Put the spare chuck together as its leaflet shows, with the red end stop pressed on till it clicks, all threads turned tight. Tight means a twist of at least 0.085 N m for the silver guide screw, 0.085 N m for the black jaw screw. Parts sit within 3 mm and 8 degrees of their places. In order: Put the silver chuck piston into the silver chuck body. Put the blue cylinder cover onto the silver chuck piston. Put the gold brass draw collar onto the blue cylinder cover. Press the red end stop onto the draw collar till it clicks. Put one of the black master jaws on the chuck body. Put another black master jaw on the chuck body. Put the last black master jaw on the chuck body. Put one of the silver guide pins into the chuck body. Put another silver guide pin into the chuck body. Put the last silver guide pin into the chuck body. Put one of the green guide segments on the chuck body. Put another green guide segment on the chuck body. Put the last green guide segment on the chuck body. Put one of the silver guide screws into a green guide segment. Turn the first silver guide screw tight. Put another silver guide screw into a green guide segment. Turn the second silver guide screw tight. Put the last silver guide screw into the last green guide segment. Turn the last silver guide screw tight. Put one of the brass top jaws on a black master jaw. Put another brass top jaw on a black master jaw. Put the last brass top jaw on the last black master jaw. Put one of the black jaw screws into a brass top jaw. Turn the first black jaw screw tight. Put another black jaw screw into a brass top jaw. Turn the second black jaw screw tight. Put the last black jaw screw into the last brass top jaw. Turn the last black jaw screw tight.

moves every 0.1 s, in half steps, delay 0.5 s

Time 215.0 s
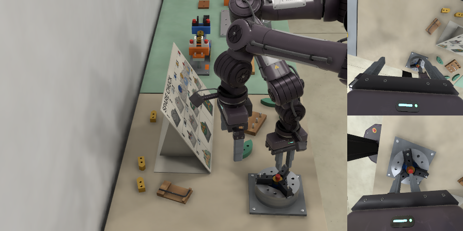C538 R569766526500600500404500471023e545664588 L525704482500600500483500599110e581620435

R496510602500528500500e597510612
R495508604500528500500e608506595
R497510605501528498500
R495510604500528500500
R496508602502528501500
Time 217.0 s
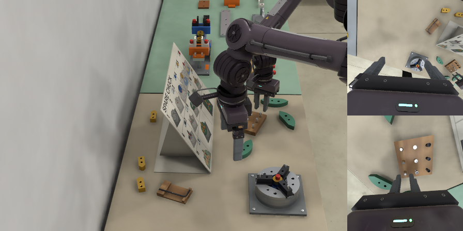C538 R565780616500600500415500553023e610660651 L525704482500600500483500599110e581620435

R502498497
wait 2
R503502499
R503508499
R501516498
R503522499
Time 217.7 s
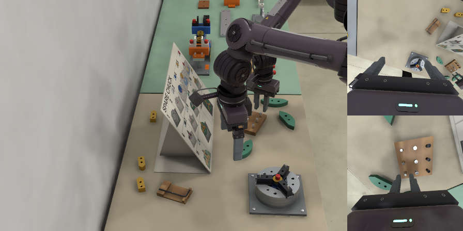C538 R565780616500600500415500553023e610660651 L525704482500600500483500599110e581620435

R503524499
R503522499
R503516499
R503510499
hold
hold
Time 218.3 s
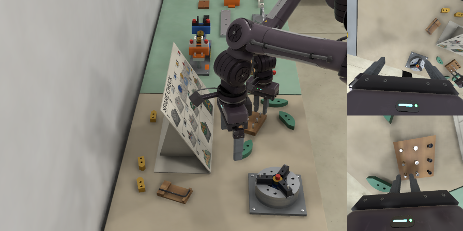C538 R565784616500600500415500553023e605661650 L525704482500600500483500599110e581620435

R501498498500500500477
hold
hold
hold
hold
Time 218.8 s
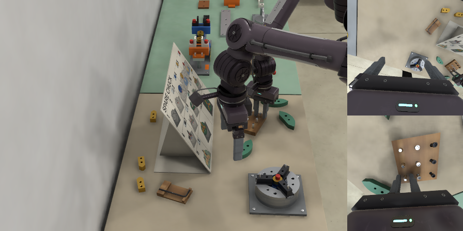C538 R565788616500600500415500553023e603662649 L525704482500600500483500599110e581620435

hold
hold
hold
R501490498
R501482498
R504472498
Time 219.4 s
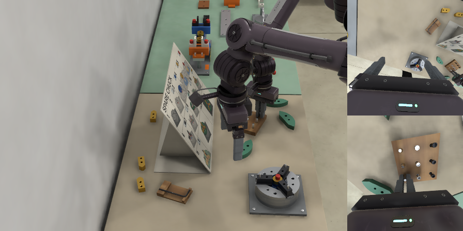C538 R565788616500600500415500553007e603662649 L525704482500600500483500599110e581620435

R505462496
R502456485
R501456469
R497462446
R495470423
R494476406
